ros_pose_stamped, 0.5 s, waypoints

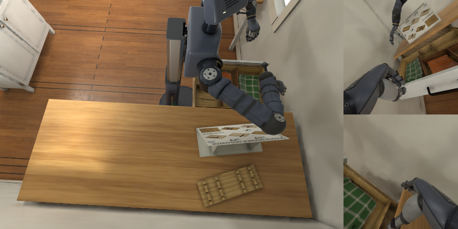R 520 -135 293, 16 1 -99, 98 8 16, 96, tips 15 -12 123, 21 105 124, 4 106 126, -12 107 122, -28 104 102. L 440 319 237, 10 -32 -94, -27 90 -34, 4, tips 15 -38 124, 21 -56 126, 4 -56 125, -13 -57 122, -27 -59 109. Base. Camera -101 -630 1202, -1 30 -95, 100 6 1
right_pose: {position: {x: 0.5199, y: -0.1351, z: 0.2931}, orientation: {x: 0.677, y: 0.731, z: 0.061, w: 0.056}}
right_gripper: {position: 0.0960}
right_thumb: {thumb_x: 0.0149, thumb_y: -0.0122, thumb_z: 0.1229}
right_index: {index_x: 0.0213, index_y: 0.1054, index_z: 0.1243}
right_middle: {middle_x: 0.0037, middle_y: 0.1059, middle_z: 0.1256}
right_ring: {ring_x: -0.0125, ring_y: 0.1067, ring_z: 0.1220}
right_little: {little_x: -0.0283, little_y: 0.1043, little_z: 0.1023}
left_pose: {position: {x: 0.4398, y: 0.3188, z: 0.2373}, orientation: {x: -0.145, y: 0.974, z: -0.169, w: 0.028}}
left_gripper: {position: 0.0036}
left_thumb: {thumb_x: 0.0151, thumb_y: -0.0377, thumb_z: 0.1241}
left_index: {index_x: 0.0208, index_y: -0.0564, index_z: 0.1256}
left_middle: {middle_x: 0.0042, middle_y: -0.0562, middle_z: 0.1254}
left_ring: {ring_x: -0.0126, ring_y: -0.0570, ring_z: 0.1216}
left_little: {little_x: -0.0273, little_y: -0.0590, little_z: 0.1090}
base: {forward: 0.0000, left: 0.0000, turn_left: 0.000}

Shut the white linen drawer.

right_pose: {position: {x: 0.5218, y: -0.1362, z: 0.2975}, orientation: {x: 0.677, y: 0.731, z: 0.063, w: 0.059}}
right_thumb: {thumb_x: 0.0149, thumb_y: -0.0124, thumb_z: 0.1228}
right_index: {index_x: 0.0213, index_y: 0.1056, index_z: 0.1243}
right_middle: {middle_x: 0.0038, middle_y: 0.1062, middle_z: 0.1256}
right_ring: {ring_x: -0.0124, ring_y: 0.1067, ring_z: 0.1220}
right_little: {little_x: -0.0280, little_y: 0.1038, little_z: 0.1031}
left_pose: {position: {x: 0.4382, y: 0.3239, z: 0.2362}, orientation: {x: -0.133, y: 0.976, z: -0.171, w: 0.022}}
left_gripper: {position: 0.0035}
left_thumb: {thumb_x: 0.0152, thumb_y: -0.0374, thumb_z: 0.1242}
left_index: {index_x: 0.0209, index_y: -0.0560, index_z: 0.1249}
left_middle: {middle_x: 0.0043, middle_y: -0.0565, middle_z: 0.1248}
left_ring: {ring_x: -0.0126, ring_y: -0.0569, ring_z: 0.1216}
left_little: {little_x: -0.0274, little_y: -0.0590, little_z: 0.1090}
